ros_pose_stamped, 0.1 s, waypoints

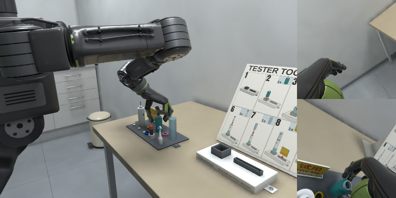R 468 -50 61, 0 0 -100, 91 -41 1, 38, tips 15 20 124, 24 73 125, 6 74 125, -10 40 66, -22 39 60. L 355 470 251, 0 0 -100, -100 0 0, 96, tips 15 12 123, 21 -106 124, 4 -106 125, -13 -107 122, -28 -104 102. Base. Camera 17 -721 379, 50 82 -28, 84 -53 -5
right_pose: {position: {x: 0.4680, y: -0.0503, z: 0.0612}, orientation: {x: 0.841, y: 0.541, z: 0.001, w: 0.003}}
right_gripper: {position: 0.0385}
right_thumb: {thumb_x: 0.0150, thumb_y: 0.0201, thumb_z: 0.1240}
right_index: {index_x: 0.0236, index_y: 0.0733, index_z: 0.1252}
right_middle: {middle_x: 0.0059, middle_y: 0.0738, middle_z: 0.1249}
right_ring: {ring_x: -0.0099, ring_y: 0.0403, ring_z: 0.0664}
right_little: {little_x: -0.0216, little_y: 0.0391, little_z: 0.0601}
left_pose: {position: {x: 0.3553, y: 0.4703, z: 0.2510}, orientation: {x: 0.707, y: -0.707, z: 0.000, w: 0.001}}
left_gripper: {position: 0.0960}
left_thumb: {thumb_x: 0.0150, thumb_y: 0.0120, thumb_z: 0.1231}
left_index: {index_x: 0.0211, index_y: -0.1057, index_z: 0.1242}
left_middle: {middle_x: 0.0040, middle_y: -0.1062, middle_z: 0.1253}
left_ring: {ring_x: -0.0126, ring_y: -0.1069, ring_z: 0.1215}
left_little: {little_x: -0.0282, little_y: -0.1044, little_z: 0.1022}
base: {forward: 0.0000, left: 0.0000, turn_left: 0.000}

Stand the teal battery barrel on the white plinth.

right_pose: {position: {x: 0.4681, y: -0.0503, z: 0.0617}, orientation: {x: 0.841, y: 0.541, z: 0.001, w: 0.003}}
right_gripper: {position: 0.0294}
right_thumb: {thumb_x: 0.0150, thumb_y: 0.0251, thumb_z: 0.1240}
right_index: {index_x: 0.0236, index_y: 0.0693, index_z: 0.1252}
right_middle: {middle_x: 0.0060, middle_y: 0.0698, middle_z: 0.1248}
right_ring: {ring_x: -0.0092, ring_y: 0.0404, ring_z: 0.0661}
right_little: {little_x: -0.0208, little_y: 0.0387, little_z: 0.0594}
left_pose: {position: {x: 0.3551, y: 0.4702, z: 0.2511}, orientation: {x: 0.707, y: -0.707, z: 0.000, w: 0.000}}
base: {forward: 0.0006, left: 0.0005, turn_left: 0.000}
